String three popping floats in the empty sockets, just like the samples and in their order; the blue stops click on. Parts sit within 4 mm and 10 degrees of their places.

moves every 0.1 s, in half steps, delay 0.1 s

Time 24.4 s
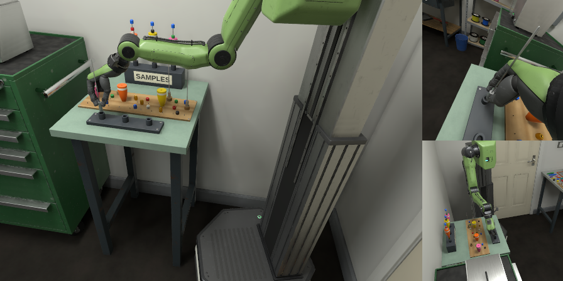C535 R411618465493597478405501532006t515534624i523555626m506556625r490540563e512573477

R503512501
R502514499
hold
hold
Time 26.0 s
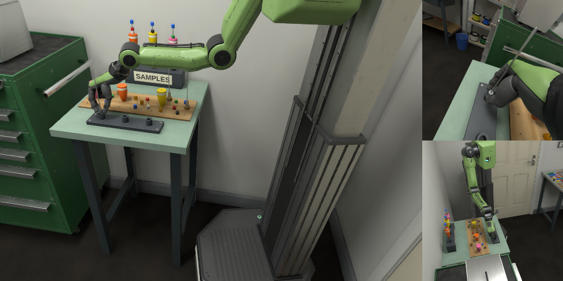C535 R412624465493597478405501532015t515530624i523559626m506561625r490540564e512573477

R503498505t500501500m500502500
R512492526502506499500
R526486547503512498500t500501500i500499500m500499500r500500501
R545482561502516496500t500501500
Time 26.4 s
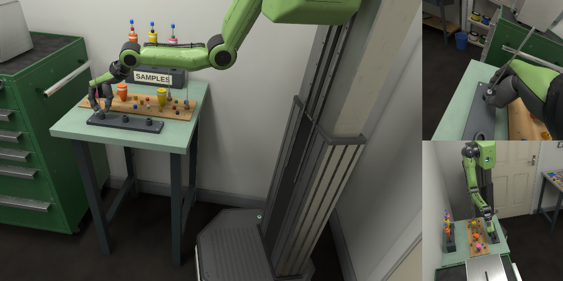C535 R413623468493598479406501534019t515530624i523564626m506564625r490540565e514574481

R562480565502518496500m500499500
R567478566505518497500
R569480567505518497500
R564486571504520495500
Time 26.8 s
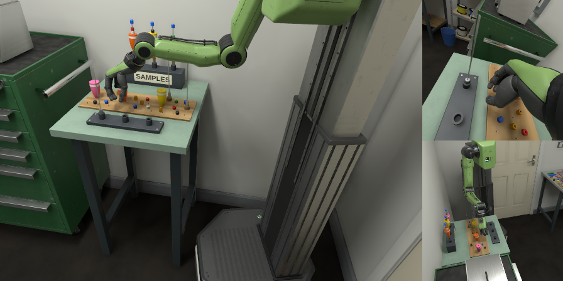C535 R426619483493598482411502546017t515531624i523563626m506563625r490540566e527575492

R554494575506522494500
R535502575506522494500
R516510571506520494500
R499518560506516494500
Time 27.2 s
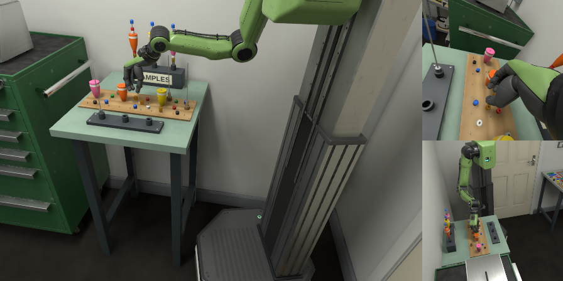C535 R436618498494599486420503560017t515531624i523563626m506563625r490540566e532573503

R489518545504510495500
R490510525502506496500
hold
hold
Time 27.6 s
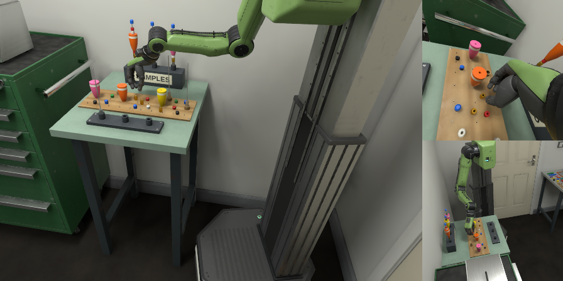C535 R434621506496599489424504565017t515531624i523563626m506563625r490540566e529571505

hold
hold
R496524493500492500500
R491546487500486500500
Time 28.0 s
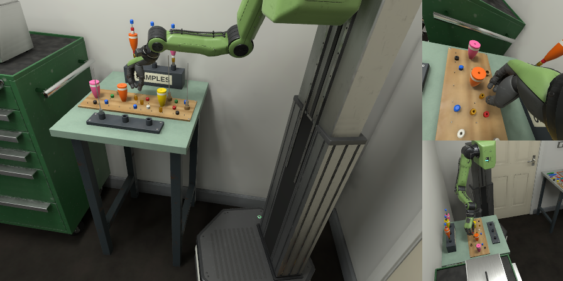C535 R434621506496599489424504565017t515531624i523563626m506563625r490540566e529572504

R491548487500488500500
R496536493500490500500t500504500i500495500m500496500
R498522497t500505500i500494500
R500510500t500505500m500495500
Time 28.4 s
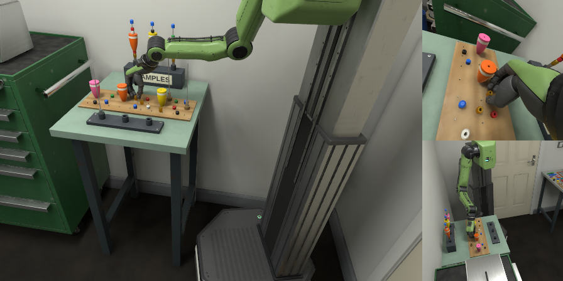C535 R433631504498599489419505558013t515532624i524560626m506561625r490540566e528573501

Rt500503499i500497499m500499499
Rt500504499i500498499m500499500r500501498
Rt500505499i500497499m500498500r500500497
Rm500498500
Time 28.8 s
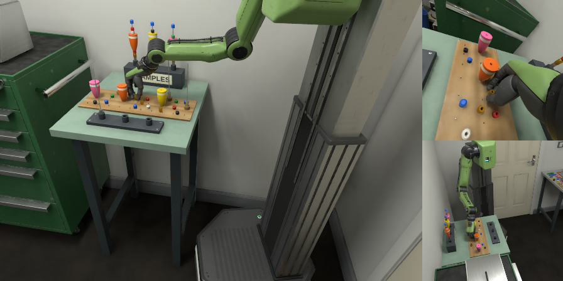C535 R433631504498599489419505558008t515535624i524557625m506559625r490541565e528573501

R502498499m500498499r500500497
R508484494501500502500
R515466490499500503500t501504499r500501498
R518452483499500503500
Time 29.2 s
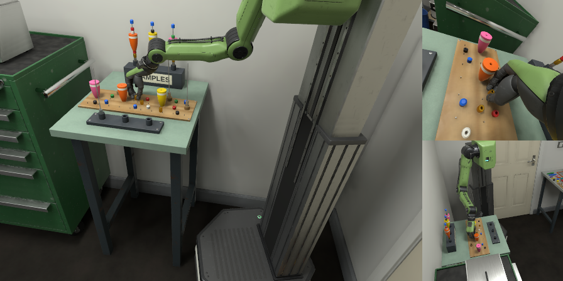C535 R434629504497599489418504558007t515536625i524557625m506559625r490541562e530573502

R515446476499498503500
R501442466501494502500
R485442459502492499500
R466436448501488497500
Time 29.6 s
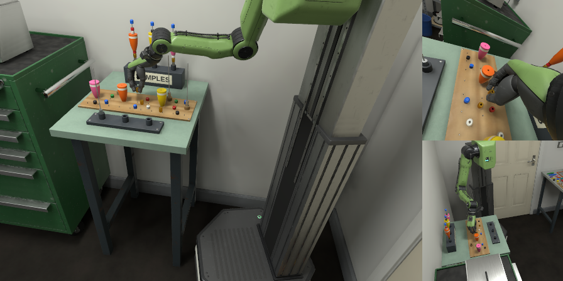C535 R436617498496599489417502556007t515536625i524557625m506559625r490541561e531573501

R453430440501484497500
R448424436501482497500
R448424436501480497500
R450426439499480498500
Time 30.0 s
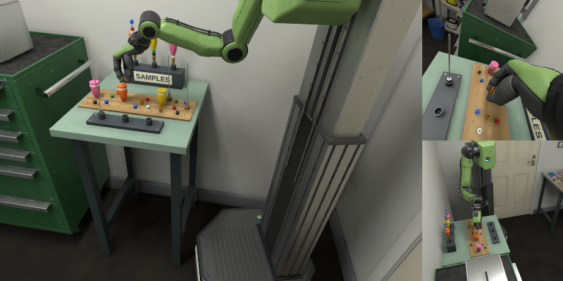C535 R426602486499599489411504546007t515536625i524557625m506559625r490541561e518573492

R453430443500482500500
R457436449498482501500
R462444453498484501500
R469454461499486498500
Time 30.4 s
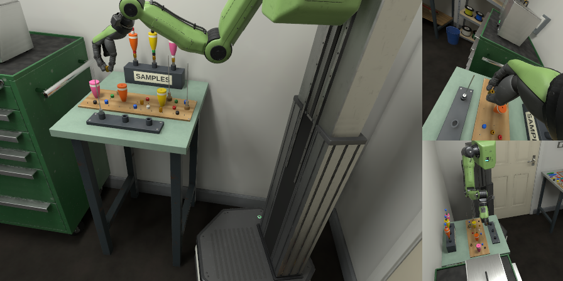C535 R417588475500599489406504533007t515536625i524557625m506559625r490541561e505569483

R475462469499490498500
R486478483500494500500
R496494493
hold
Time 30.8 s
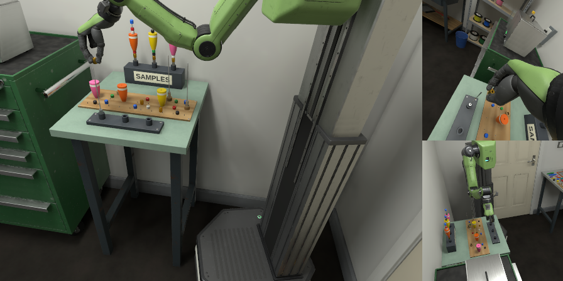C535 R413581469502599489404505527007t515536625i524557625m506559625r490541561e500567480

hold
R497502485504488502500
R493502471508476504500
R494504473506480506500
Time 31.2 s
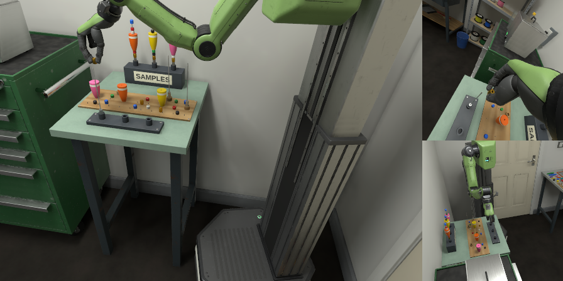C535 R412582467501600491402503521007t515536625i524557625m506559625r490541561e500567478

R496506483502488503500
R500512493
R500518500
R501526502498502501500
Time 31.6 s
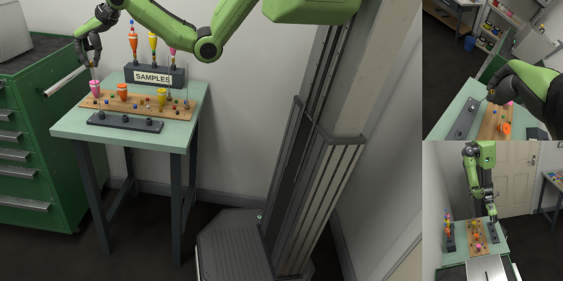C535 R412584464500600493401501513007t515536625i524557625m506559625r490541561e501568476

R501532502496508501500
R503532501489514502500
R502526503486520504500
R502524503484522505500
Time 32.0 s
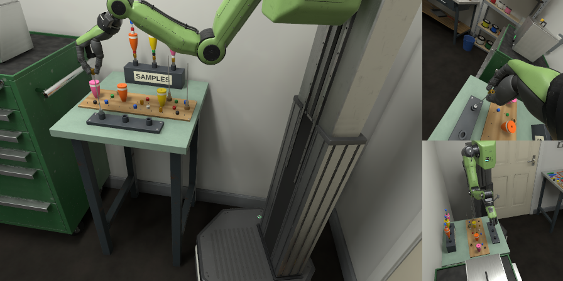C535 R412590464498599488402501521007t515536625i524557625m506559625r490541561e505570477

R502522503484522505500
R502522503483522507500
R502524503483522507500
R502530503486518507500
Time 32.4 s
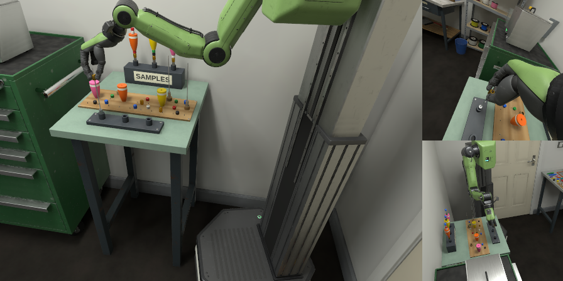C535 R412595465491597477407500536007t515536625i524557625m506558625r490541561e509572479

R504540502489512505500
R501558502493506504500
R500574500
R500578500500498500500
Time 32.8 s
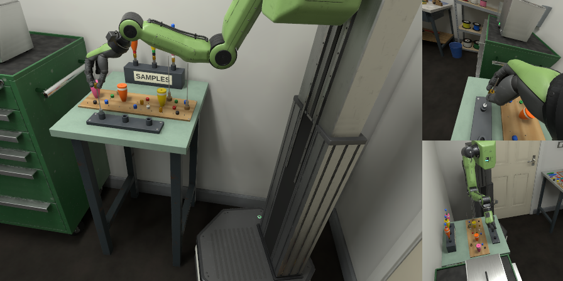C535 R412603465486595471410500543007t515536625i524557626m506558625r490541561e513573479

R500572500
R500556500500498500500
R500540500t500503499m500499500
R501522502t500501500i500499500
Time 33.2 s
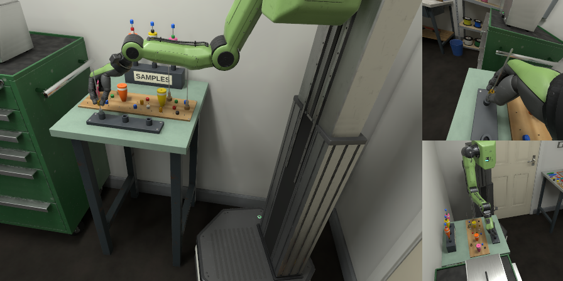C535 R412618465487595470409500542007t515536625i524557626m506558625r490541561e515574478

R500508500t500499500i500501500m500501500
R500502500t500498500i500502500m500502500
Rt500497500i500504500m500504500
Rt500495500i500505500m500505500
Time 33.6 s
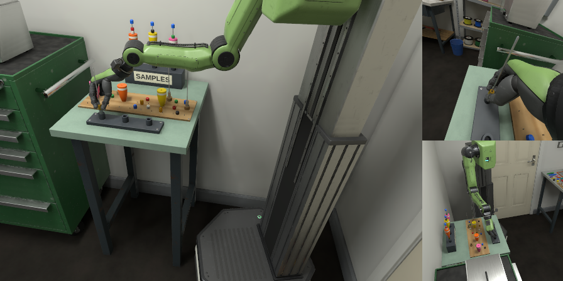C535 R412621465487595470409500542010t515534625i524558626m506560625r490541561e515574478

Ri500505500r500499502
Rm500502500r500499504
R502496503t500498500i499503500m500501500
R509482518502504499500m500501500r500500503
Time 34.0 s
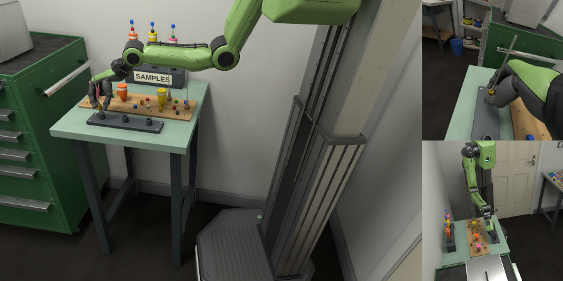C535 R412621465487595470409500542019t515530625i524564626m506564625r490540564e515574478

R524466532504506499500
R551454538504506499500
R578450535504506499500
R591448533504506499500
